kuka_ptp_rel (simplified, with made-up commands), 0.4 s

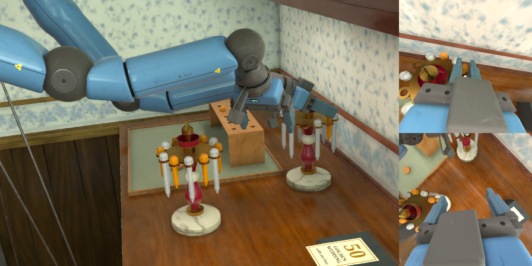R joints -30 56 42 28 -80 -58, 640 227 276, 2 54 -84, 100 -4 0, 94. L joints 17 27 73 -19 -42 22, 739 470 228, 74 46 -50, 53 -85 -1, 19. Torso joints 781. Base. Camera 897 -709 637, -38 85 -36, 92 38 -8

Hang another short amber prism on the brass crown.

R: PTP_REL {A1 0.00, A2 0.06, A3 -0.12, A4 0.01, A5 0.05, A6 -0.03}
L: PTP_REL {A1 0.10, A2 0.01, A3 -2.24, A4 -0.35, A5 2.07, A6 1.09}
L: GRIP(34.2)
